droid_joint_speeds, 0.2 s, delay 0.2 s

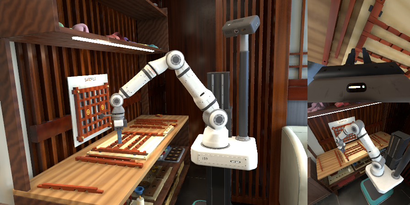R joints 61 29 99 0 52 -2, 321 -476 72, 0 0 -100, -85 -52 0, 22. Torso joints 401. Base. Camera 1335 142 455, -92 -37 -15, -37 93 -5

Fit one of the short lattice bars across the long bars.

[-0.11, 0.17, -0.29, 0.02, 0.10, 0.81, 0.80, 0.000, 0.000, 0.000, 0.00]
